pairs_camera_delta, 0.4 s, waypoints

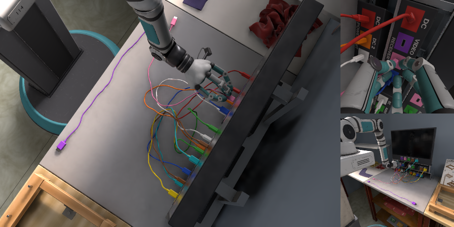R 180 -68 1178, 80 57 18, -11 43 -89, 22, tips 0 -18 147, 18 -6 148, 11 15 147, -12 16 148, -19 -5 148. Base. Camera 1274, 1 -22 -98

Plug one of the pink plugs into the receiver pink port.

position x=-1 y=+1 z=+6 grip=-22 thumb thumb_x=+0 thumb_y=+12 thumb_z=-5 index index_x=-16 index_y=+5 index_z=-8 middle middle_x=-10 middle_y=-13 middle_z=-8 ring ring_x=+10 ring_y=-14 ring_z=-8 little little_x=+18 little_y=+5 little_z=-8
